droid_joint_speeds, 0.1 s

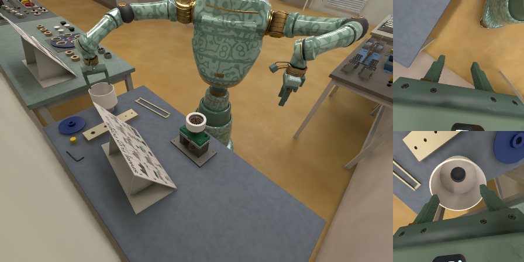R joints 77 77 -87 69 117 -89 -26, 420 -608 183, 0 0 -100, 70 -72 0, 86. L joints 122 60 -116 113 -110 100 106, 431 302 327, 0 0 -100, -100 3 0, 56. Torso joints 367. Base. Camera 1162 80 792, -68 -12 -73, -25 97 7

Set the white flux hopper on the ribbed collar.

[-0.29, -0.11, -0.04, -0.17, -0.09, 0.41, -0.23, 0.22, 0.00, -0.01, 0.00, 0.00, 0.00, 0.00, 0.01, 0.50, 0.000, 0.000, 0.000, 0.00]
